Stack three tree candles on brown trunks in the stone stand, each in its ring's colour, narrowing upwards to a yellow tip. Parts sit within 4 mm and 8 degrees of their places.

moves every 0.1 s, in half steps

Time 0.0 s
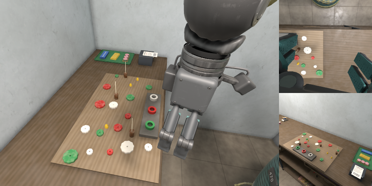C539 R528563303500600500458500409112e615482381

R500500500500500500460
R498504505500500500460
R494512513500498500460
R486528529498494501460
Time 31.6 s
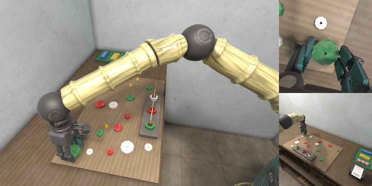C539 R446638329500600500479500402054e553544377

R581446537e558430565
R587452541e563432568
R590454542499498498500e569436565
R590454544501496497500e570442563
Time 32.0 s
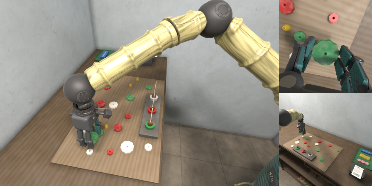C539 R466625339499600500481500402054e567529391

R591454541
R591454541499498498500
R590456542499498498500e578456557
R590456544499498498500e580462557
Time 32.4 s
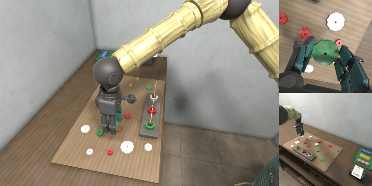C539 R485616348499600500482500402054e584517404

R590458542501496497500e581464554
R592458543e585466553
R592464543e587472552
R592474543
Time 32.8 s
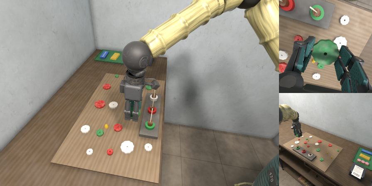C539 R505607357499600501484500401054e602510416

R585484542
R569492533499498498500
R550498523e544500530
R532504515e525504520
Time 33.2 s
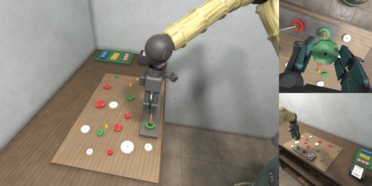C539 R520605364499600500485500401054e617507424

R516504509e513502510
R507502502e505500502
R502498499e502500499
hold
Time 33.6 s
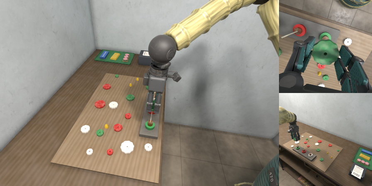C539 R523606365500600500485500401054e619508425

hold
R500508500
R500516500
R500524500
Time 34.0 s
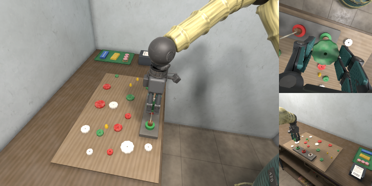C539 R523608365500600500485500401054e618508425

R499530498
R499544498e483514505
R500558500e477520507
R500566500e474522506
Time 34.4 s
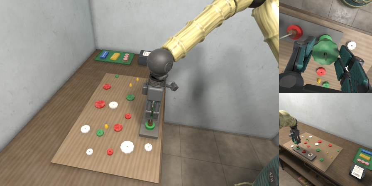C539 R522619366500600500485500401054e614511426

R500564500e475520501
R502550499e479516502
R502534499e486510501
R502522499e489508500
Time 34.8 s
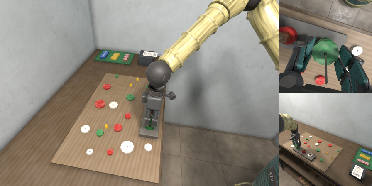C539 R523629365500600500485500401054e610514426

R499514498
hold
hold
hold
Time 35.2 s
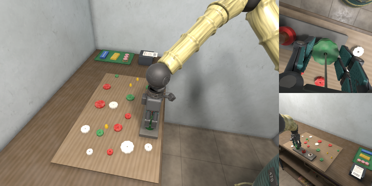C539 R523630365500600500485500401054e609515426

R500500500500500500512
hold
hold
hold
R500498500
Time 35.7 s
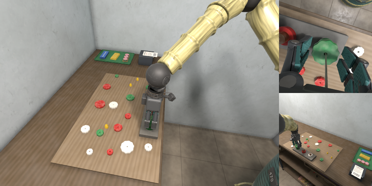C539 R523630365500600500485500401066e609515426

R500488500
R494476500
R475470503
R456474509500500500492e484506493
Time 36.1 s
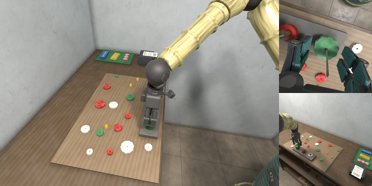C539 R521627366500600500485500401066e609514425

R446486528e481516501
R446496549500496500500e485524510
R456506573500490500500e495532526
R466516589500486500500e503538535
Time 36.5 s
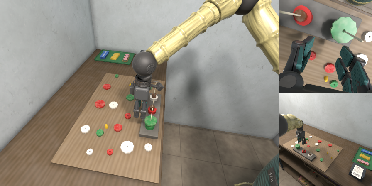C539 R509624376500600500488500401058e606519428

R470520600501484502500e509540539
R473524601503484501500e510542537
R474524598503486501500e507542534
R473526596501486502500
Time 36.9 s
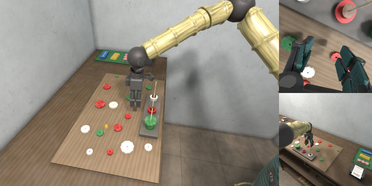C539 R503629397500600500500500400058e608528436

R474526592501488502500
R477524584502490499500
R481518566502492499500e498530516
R486512546501494502500
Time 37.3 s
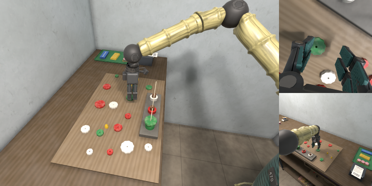C539 R498634415501600500508500400058e608536441

R492508529
R495504515
R498500505
R500500500
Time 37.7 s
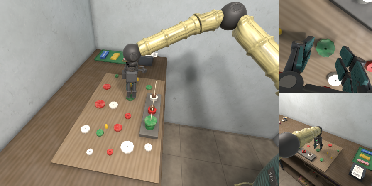C539 R497636420500600500509500400058e608538442

hold
hold
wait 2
R499498498
R499498496
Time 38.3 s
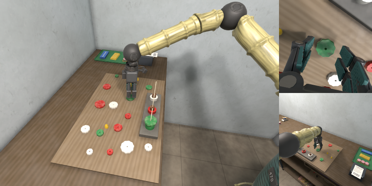C539 R497636420500600500509500400058e608538442

hold
hold
hold
R500510500500498500500
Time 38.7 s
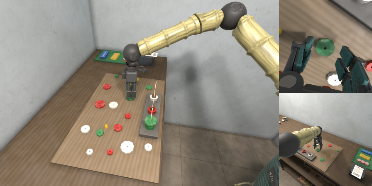C539 R497636419500600500509500400058e608537442

R499522498500496500500
R499530498
R499532498
R500526500
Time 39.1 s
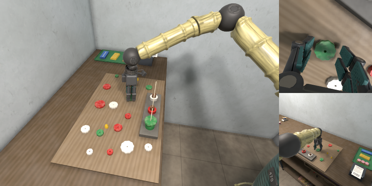C539 R497641419500600500511500401058e606539442

R500516500
R500506500
hold
R499498498502500499483
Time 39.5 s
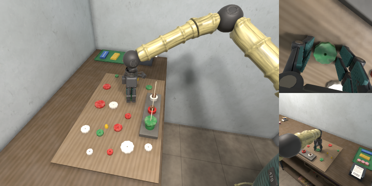C539 R497644419500600500511500401058e606540442

hold
hold
hold
hold
hold
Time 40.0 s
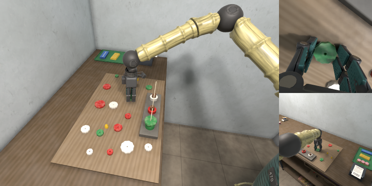C539 R497644419500600501511501401047e605540441

R500500500500500500490
Re505508507
hold
hold
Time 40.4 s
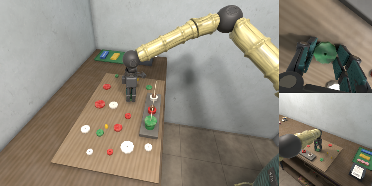C539 R497644419500600500511500401047e606541442

hold
hold
R501488497
R502472495
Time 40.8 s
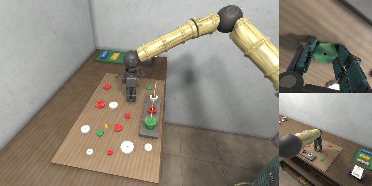C539 R497643419500600500511500401047e606541442

R507448480
R516432464
R526424445500506500500e526456490
R532424434498512501500e530454488
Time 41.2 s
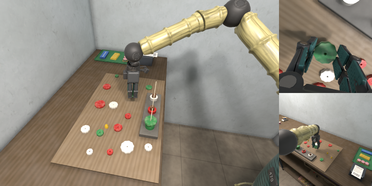C539 R500630412500600501509501400047e610533440

R534426429497514499500e528450483
R535428426499516498500e524448478
R538430421499518498500e522448474
R539436418499516498500e521450472
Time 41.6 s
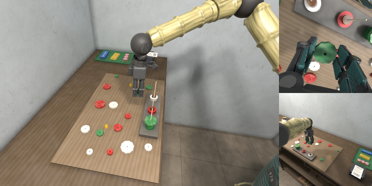C539 R508614397499600500498500400047e616521436

R542448415499514498500e517454472
R542462410499510498500e512458471
R543476408499508498500e508462471
R541486413498508501500e504468473
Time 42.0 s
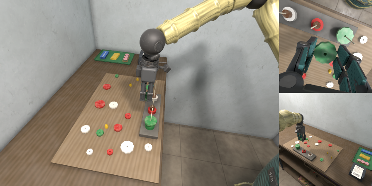C539 R517606378500600501489501401047e619512429

R532494429498506501500e500476478
R523500450499504498500e496486484
R514502469499504498500
R508502482
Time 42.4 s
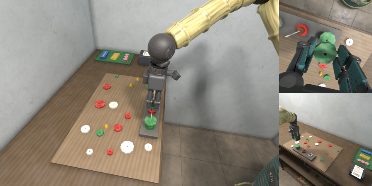C539 R522605366500600501485501401047e619507425

R505500491
hold
hold
hold
R499500498
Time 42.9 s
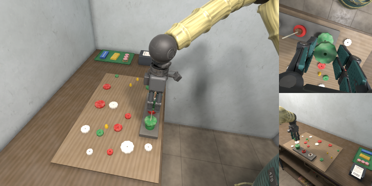C539 R523605365500600500485500401047e619507425

R499502498
R499510498
R500518500
R498528501
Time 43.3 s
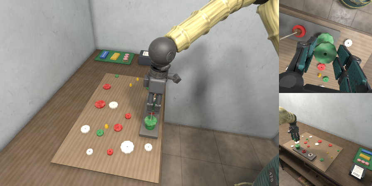C539 R523608365500600500485500401047e618507425

R499540498
R499556498e480520508
R500568500
R501562502
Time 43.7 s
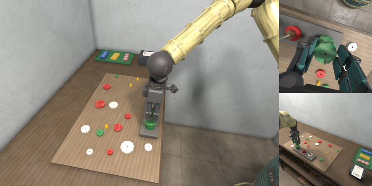C539 R523621365500600500485501401047e613511425

R500544500
R501528497
R501516497
R500508500
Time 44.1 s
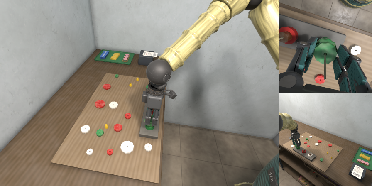C539 R523627365500600500485500401047e610513425

hold
hold
R499500498500500500512
hold
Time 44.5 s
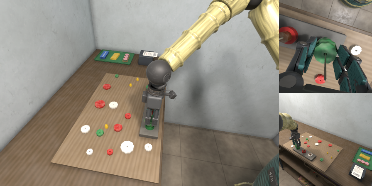C539 R523627365500600500485500401055e610513425

hold
hold
R500496500
R498488501e507502508
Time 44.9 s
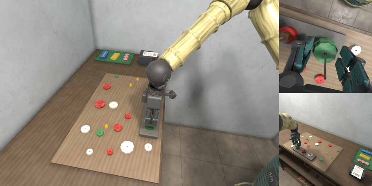C539 R523626365500600500485500401059e610513425

R493476503
R469470510
R445470519500500500492
R440480528e479514502
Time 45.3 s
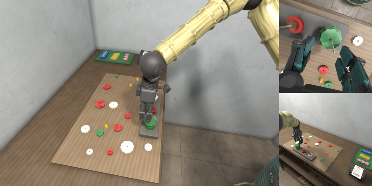C539 R515620368500600500485500401053e609513424

R449490539e485520510
R470500566e505522524
R492508589501504502500e527522537
R510516601501506502500e542522546
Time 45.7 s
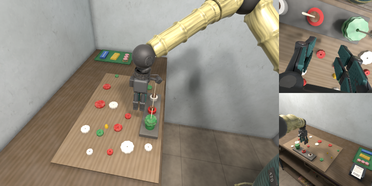C539 R510621384500600500483500401051e610518429

R520520606500506500500e549524547
R526522606500506500500e551524547
R528522605500506500500e552524544
R528522603502506499500e548526541
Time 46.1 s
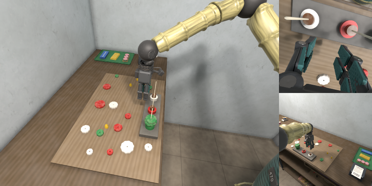C539 R515626407500600499479499402051e621523440

R526524604502506499500e547528537
R526524604502506499500e544528536
R526526604e544530534
R526528599501504502500e540530531
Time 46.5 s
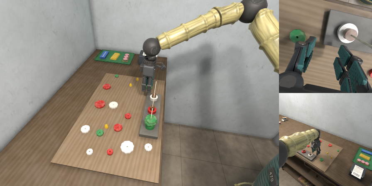C539 R521631430500600499476499403051e630530448

R524526594e536528527
R518520574502502499500e525522520
R512514553502502499500e516518513
R507508529e509510507
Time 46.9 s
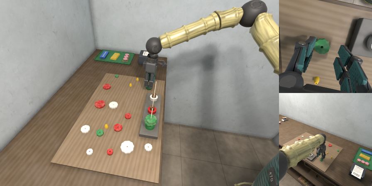C539 R524636444500600499474499403051e637536453

R505504517
hold
R500500500
hold
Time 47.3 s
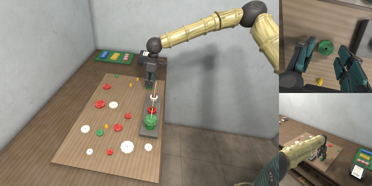C539 R525636446500600500474500403051e638536453

hold
R499508498
R499520496500502500500
R499530496
R499530496
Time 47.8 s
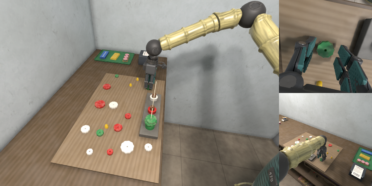C539 R525640446500600500473500404051e636537453

R499524498
R499514498
hold
hold
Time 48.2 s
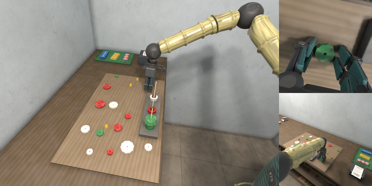C539 R525644445500600500473500404051e635538454

R500500500502500499483
R500500500
R500498500500500500500
hold
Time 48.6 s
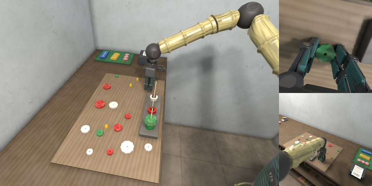C539 R525644446500600500473500404039e635538453

hold
R499500498500500500491
hold
hold
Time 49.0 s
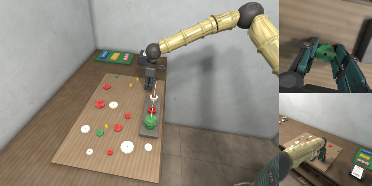C539 R525644446500600500473500404039e635538453

hold
R499486498e505502502
R500472494
R495456476
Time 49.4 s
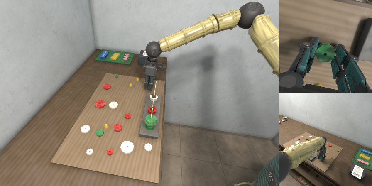C539 R525640445500600500473500404039e636538454

R489444455
R482442432500498500500e485466478
R478444416500496500500e477466475
R478448410500496500500e471466470
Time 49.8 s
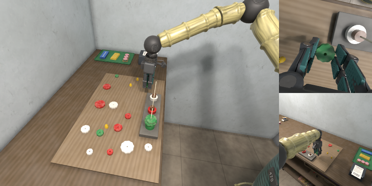C539 R521628430499600500475500403039e633530449

R477452408499494498500e469466469
R476452406499494498500e468468467
R475452409500494500500e467466466
R475452409498494501500e468468463
